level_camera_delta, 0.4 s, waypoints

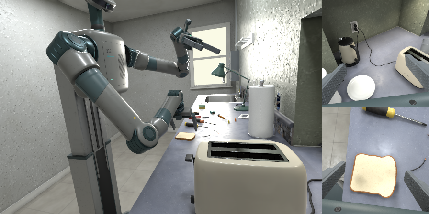R 116 360 1028, 21 86 47, 92 0 -40, 128. L 247 -82 894, 51 45 -73, -77 -12 -62, 128. Camera 1336, -2 20 98, 100 9 0

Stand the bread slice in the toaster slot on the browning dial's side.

R503542503 L500500500500500500500
